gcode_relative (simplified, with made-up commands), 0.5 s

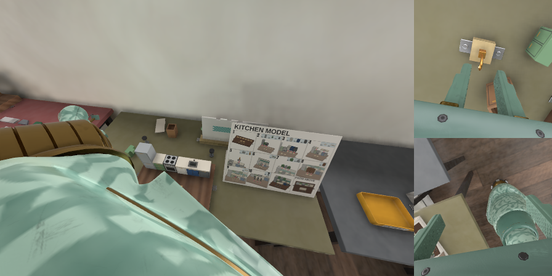R 309 -425 303, 0 0 -100, -93 -36 0, 110. L 71 716 93, 0 -1 -100, 49 -87 0, 32. Base. Head 39 50. Camera 88 49 668, 49 40 -77, 63 -77 0

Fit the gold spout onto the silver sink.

T2 G91 G1 X4.4 Y5.3 Z-14.5 A0.7 B-0.1 C0.0 S32.0
